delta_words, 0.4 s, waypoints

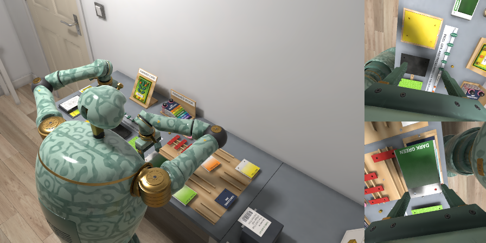R -144 1014 900, 2 100 0, -66 1 -75, 80. L -362 936 1171, 0 100 1, 66 0 75, 88. Base. Camera 1096, 0 67 74, 100 0 0

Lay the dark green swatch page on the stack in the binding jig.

R left 16 near 4 tipaway 0 close 5 L right 0 B500500500
